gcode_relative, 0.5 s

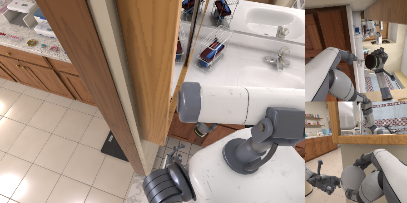R 235 -138 86, -29 75 -59, 64 62 46, 51, tips 15 16 124, 22 83 128, 3 81 126, -10 43 56, -22 41 51. L 173 -1 8, -18 -84 51, -91 34 23, 92, tips 15 7 124, 23 -100 126, 6 -100 125, -10 -40 66, -21 -39 60. Camera 30 216 913, 46 -21 -86, -44 -90 -2

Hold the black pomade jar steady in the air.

T1 G91 G1 X-40.6 Y28.2 Z-32.4 A0.7 B-2.6 C8.1 S36.4
T1 M100 (thumb) -0.3 0.3 0.6
T2 G91 G1 X22.8 Y-35.0 Z-5.7 A0.7 B-1.4 C2.1 S92.3
